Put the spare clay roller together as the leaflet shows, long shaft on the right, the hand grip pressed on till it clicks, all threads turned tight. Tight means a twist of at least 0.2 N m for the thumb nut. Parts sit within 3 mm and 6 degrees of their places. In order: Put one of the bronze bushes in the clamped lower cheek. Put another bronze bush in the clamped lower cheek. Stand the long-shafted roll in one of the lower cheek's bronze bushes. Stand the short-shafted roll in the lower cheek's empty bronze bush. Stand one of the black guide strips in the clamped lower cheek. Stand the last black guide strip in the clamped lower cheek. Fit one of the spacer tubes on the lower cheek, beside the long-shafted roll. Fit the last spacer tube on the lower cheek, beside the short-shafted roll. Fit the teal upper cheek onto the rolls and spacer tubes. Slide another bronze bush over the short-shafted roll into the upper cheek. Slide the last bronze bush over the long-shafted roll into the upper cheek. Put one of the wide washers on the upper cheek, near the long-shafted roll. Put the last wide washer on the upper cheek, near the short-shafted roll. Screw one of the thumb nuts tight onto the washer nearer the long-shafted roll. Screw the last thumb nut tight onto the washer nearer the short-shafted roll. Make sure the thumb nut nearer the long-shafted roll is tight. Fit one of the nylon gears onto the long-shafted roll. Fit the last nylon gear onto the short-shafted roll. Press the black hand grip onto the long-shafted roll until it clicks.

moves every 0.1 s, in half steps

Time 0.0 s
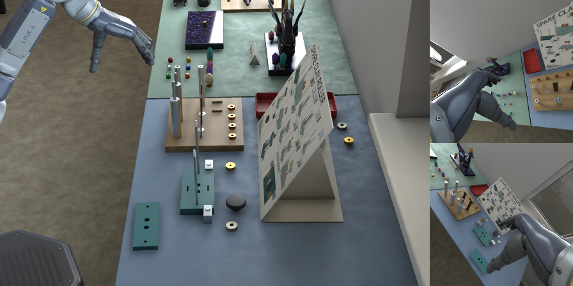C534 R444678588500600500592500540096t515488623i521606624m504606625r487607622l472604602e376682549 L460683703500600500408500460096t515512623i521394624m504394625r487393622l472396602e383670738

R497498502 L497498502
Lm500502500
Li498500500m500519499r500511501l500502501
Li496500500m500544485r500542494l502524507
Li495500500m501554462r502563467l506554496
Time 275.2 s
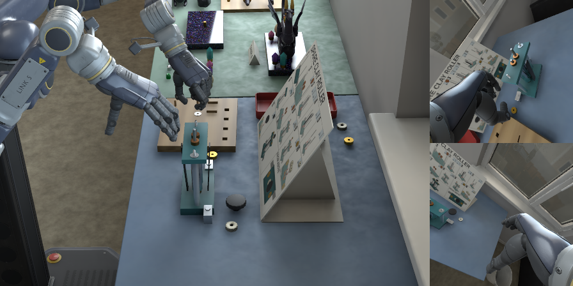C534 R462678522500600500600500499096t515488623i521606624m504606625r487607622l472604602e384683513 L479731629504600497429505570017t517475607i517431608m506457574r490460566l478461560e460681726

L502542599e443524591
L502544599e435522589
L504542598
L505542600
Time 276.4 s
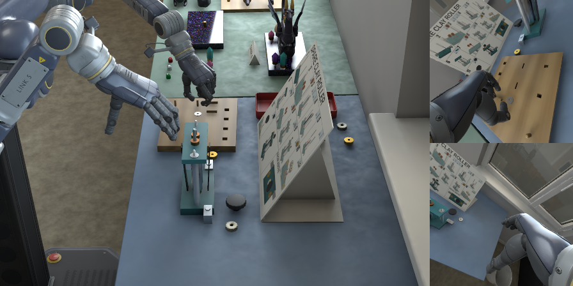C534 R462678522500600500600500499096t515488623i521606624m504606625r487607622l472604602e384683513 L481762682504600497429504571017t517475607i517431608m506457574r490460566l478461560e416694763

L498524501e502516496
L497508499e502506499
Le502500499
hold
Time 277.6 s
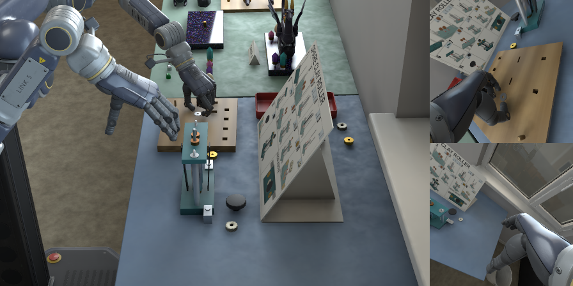C534 R462678522500600500600500499096t515488623i521606624m504606625r487607622l472604602e384683513 L480770681504600498429504571017t517475607i517431608m506457574r490460566l478461560e416699762

hold
L498502501
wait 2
Lt499501500
L498500501
Lt500495500i500505500
Lt501495500
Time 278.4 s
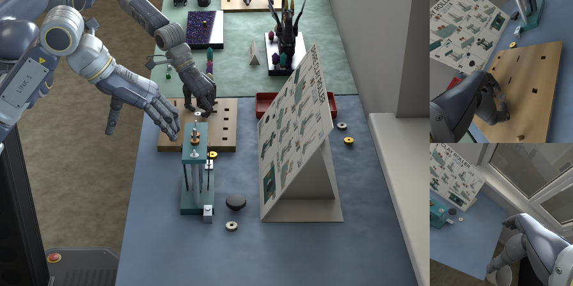C534 R462678522500600500600500499096t515488623i521606624m504606625r487607622l472604602e384683513 L480771681504600498429504571014t517473606i517433608m506457574r490460566l478461560e416700762

Li501505500
Li501505500
Lt500499500i501505500
Lt500498500i501505500
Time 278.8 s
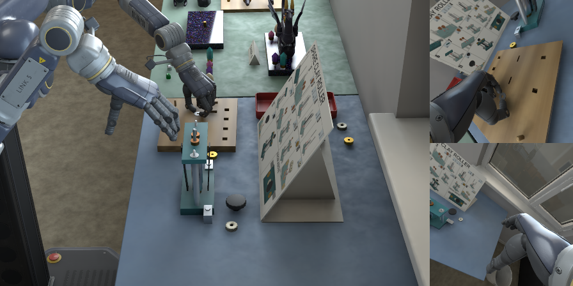C534 R462678522500600500600500499096t515488623i521606624m504606625r487607622l472604602e384683513 L480771681504600498429504571007t518470606i518439608m506457574r490460566l478461560e416700762

Lt500497500i500505500
L498502501t500498500i500501499
L498502501t500498499i500503498m500500499r500500499l501500499
Lt501497498i501504497m500500497r500500497l501500497
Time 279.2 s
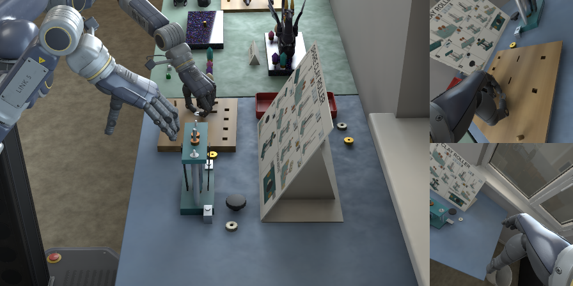C534 R462678522500600500600500499096t515488623i521606624m504606625r487607622l472604602e384683513 L480770681504600498429504571006t517469607i518440608m506457574r490460566l479461559e416700762

hold
Li501505498m500500497r500500497l501500497
Lt500498499m500500497r500500497l501500497
hold
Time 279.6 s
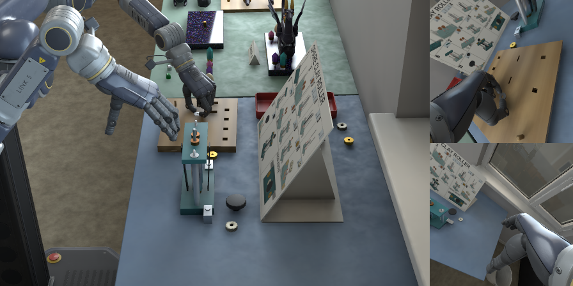C534 R462678522500600500600500499096t515488623i521606624m504606625r487607622l472604602e384683513 L480770681504600498429504571006t518469607i518439608m506457569r490460562l479461555e416700762

Lm500500497r500500497l500499498
L498496501
L498488501m500500497r500499498l500499498
L498480497
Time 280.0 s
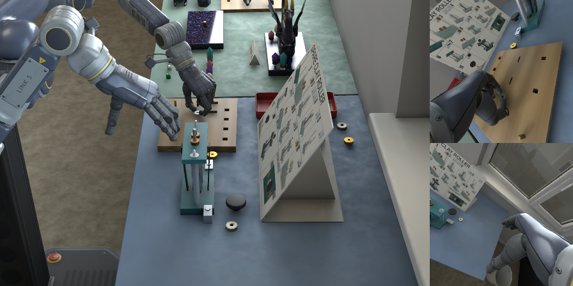C534 R462678522500600500600500499096t515488623i521606624m504606625r487607622l472604602e384683513 L480769681504600498429504570006t518469607i518439608m506456566r490460559l479460553e416699762

L497478488
L496470470m500499499r500499499l500499499
L495460449
L493452431
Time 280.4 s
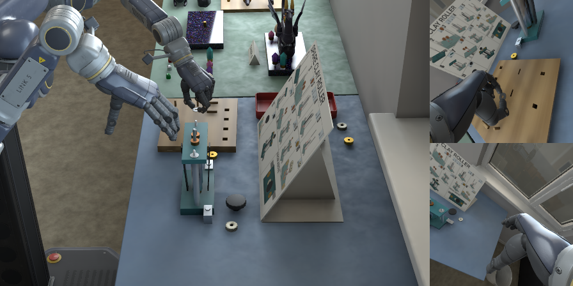C534 R462678522500600500600500499096t515488623i521606624m504606625r487607622l472604602e384683513 L480762673504600498429504570006t518469607i518439608m506456565r490459558l479459552e420699761

L492446423r499499499
L493444420e575494461
L495444419e579488454
L497444419e580484446
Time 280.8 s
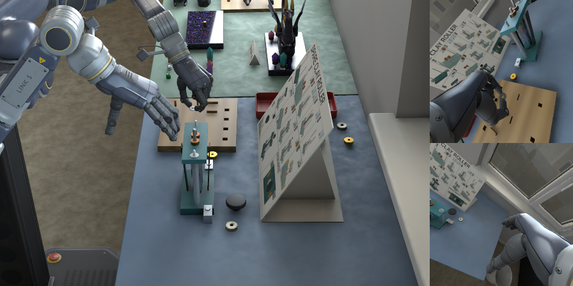C534 R462678522500600500600500499096t515488623i521606624m504606625r487607622l472604602e384683513 L479749655504600498429504570006t518469607i518439608m506456565r490458557l478459552e436699752

L497444419e579478437
L499444418
L502446419
L504448418
